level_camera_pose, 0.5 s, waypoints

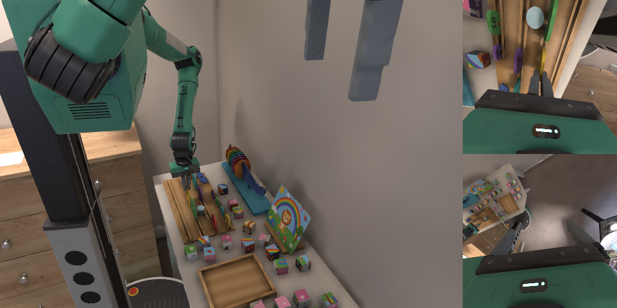R 96 89 308, 0 100 0, 11 0 -99, 110. L -195 803 1077, 0 100 0, -93 0 -37, 5. Base. Camera 889, -1 52 86, 100 2 0
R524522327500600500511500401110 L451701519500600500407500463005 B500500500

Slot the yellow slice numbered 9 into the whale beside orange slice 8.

L454687521500600500418500443000
